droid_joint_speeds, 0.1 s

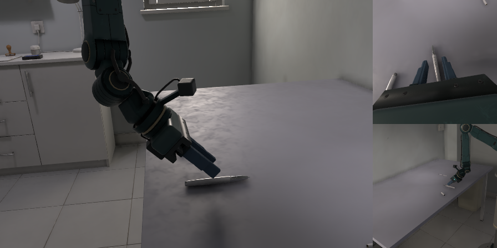R joints 14 54 135 31 -45 46, 390 -209 42, 50 -50 -71, -71 -71 0, 34. Camera -33 -518 311, 72 61 -34, 63 -77 -5

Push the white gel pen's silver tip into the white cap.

[0.01, 0.12, -0.06, 0.02, -0.06, 0.01, 0.69]
